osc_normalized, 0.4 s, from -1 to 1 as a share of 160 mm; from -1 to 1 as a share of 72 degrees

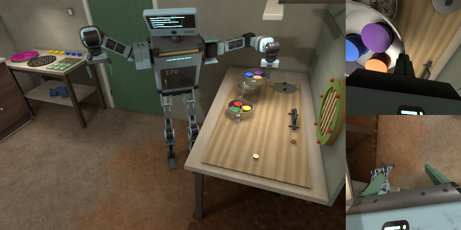R 379 -484 428, 0 0 -100, 0 -100 0, 110. L 275 605 212, 1 1 -100, 51 86 2, 3. Base. Camera 1635 -206 973, -81 7 -58, 14 99 -7

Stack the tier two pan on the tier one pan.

[0.000, 0.000, 0.000, 0.000, 0.000, 0.000, -1.00, 0.053, -0.232, 0.123, 0.008, 0.001, -0.330, 0.99, 0.000, 0.000, 0.000]
